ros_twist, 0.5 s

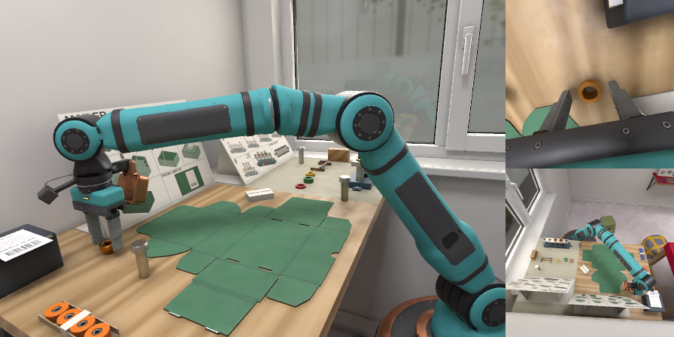R 793 506 26, 0 0 -100, 100 -4 0, 57. Camera 228 881 331, 46 -85 -27, -89 -46 -7

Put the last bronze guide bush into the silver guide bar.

twist: {linear: {x: 0.000, y: 0.000, z: 0.000}, angular: {x: -0.01, y: -0.02, z: 0.00}}
gripper: {position: 0.000}
